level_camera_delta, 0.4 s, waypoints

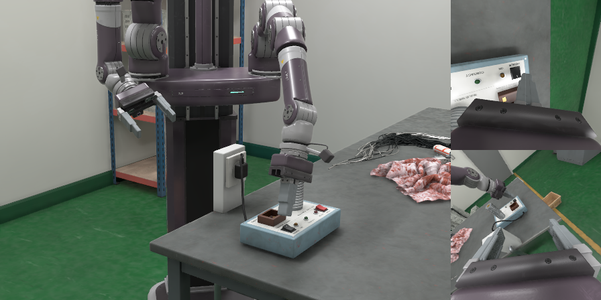R -179 367 1542, 60 50 -63, -79 29 -54, 94. L 139 514 1310, -16 90 -41, -75 -38 -54, 0. Camera 615, 0 27 96, 100 -1 0

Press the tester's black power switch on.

R500500500500500500500 L500528500500500500500
